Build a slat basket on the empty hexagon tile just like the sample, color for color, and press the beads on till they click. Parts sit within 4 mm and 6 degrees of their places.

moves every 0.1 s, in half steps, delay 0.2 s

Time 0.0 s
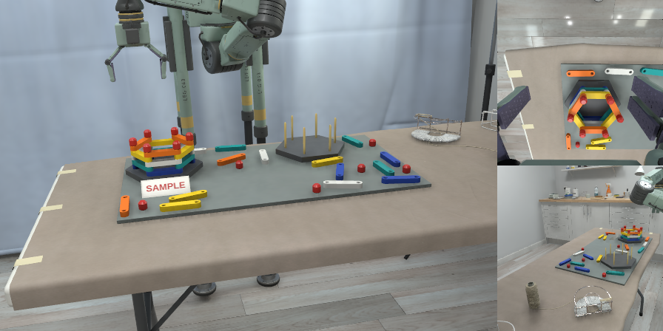C521 R426563582500600500598500520120e512526589

hold
B505503500
B516509500
B527516500
B532519501
B526515501
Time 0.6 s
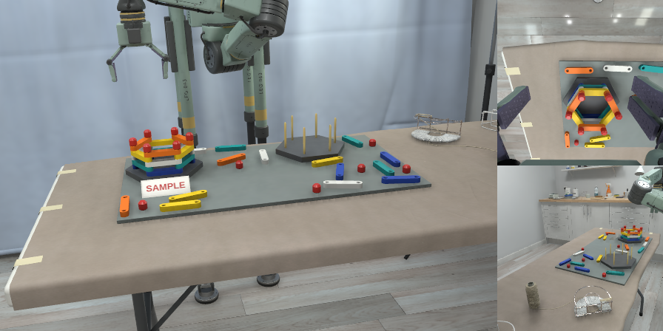C521 R430563577500600500598500520120e517526584

B513507500
hold
hold
hold
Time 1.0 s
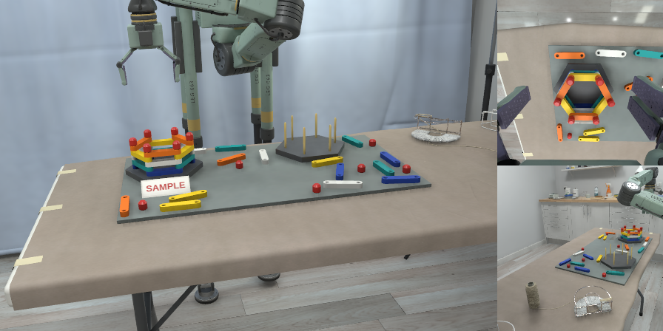C521 R436563570500600500598500520120e523526578

hold
hold
hold
R519504494500496500460
R539510487500490500460
